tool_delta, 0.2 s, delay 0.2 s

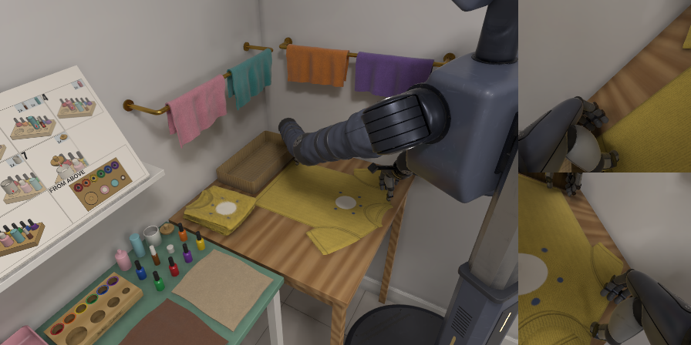R 385 830 1004, 0 100 -1, 0 1 100, 45, tips 15 17 125, 21 77 126, 4 77 126, -12 77 122, -28 79 109. L 108 830 1255, -9 99 5, -56 -1 -83, 47, tips 15 -16 124, 21 -78 125, 4 -78 125, -12 -79 122, -27 -81 109. Base. Camera 858, -5 58 82, 100 8 0

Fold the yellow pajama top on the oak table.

R500500509498500500500t500500500i500499500m500500500r500499500l500500500 L501500510503500500500t500500500i500500500m500500500r500500500l500500499 B500500500
